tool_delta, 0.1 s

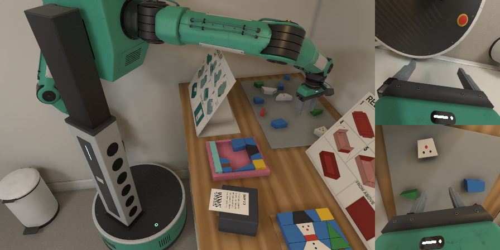R 480 664 881, -2 100 -1, -92 -2 -39, 59. L -520 1126 1123, 0 100 -1, -99 0 -11, 110. Base. Camera 1593, -3 63 77, 100 5 0

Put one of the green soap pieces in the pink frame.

R495444499501500520500 L500500500 B500500500
